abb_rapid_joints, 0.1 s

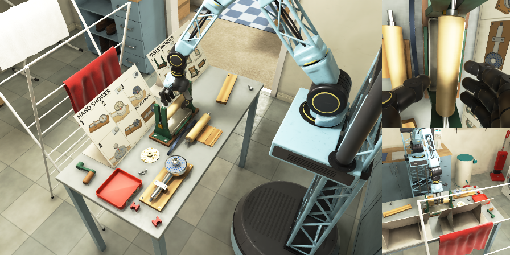R joints -3 37 4 113 -8 25 13, 688 59 146, 10 -1 -100, 100 -1 10, 53, tips 0 -39 176, 30 37 178, 0 37 178, -30 37 178. Torso joints 583. Camera 64 1009 1160, 34 -60 -73, -87 -49 0
MoveAbsJ [-2.6,36.9,3.9,112.9,-7.7,25.0,13.0], vmax, fine, tool0;
g_MoveTo 53.3;
Set_thumb [0.0,-39.1,175.5];
Set_index [30.3,37.4,178.3];
Set_middle [0.0,37.5,178.0];
Set_ring [-30.3,37.3,178.3];
Set_torso [583.5];

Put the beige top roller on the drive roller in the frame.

MoveAbsJ [-1.8,32.2,4.3,117.8,-7.3,24.8,12.5], vmax, fine, tool0;
g_MoveTo 53.6;
Set_thumb [0.0,-40.0,175.5];
Set_index [30.3,37.8,178.3];
Set_middle [0.0,37.3,177.9];
Set_ring [-30.3,38.2,178.2];
